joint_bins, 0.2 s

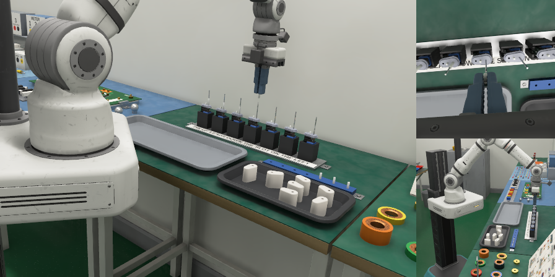R joints -32 37 92 0 51 -3, 551 312 967, 0 0 -100, 58 -81 0, 4. Torso joints 528. Base. Camera 97 -739 1212, 27 90 -33, 96 -26 7

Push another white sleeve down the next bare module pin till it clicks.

128 129 129 128 125 128 0 128 128 128 128
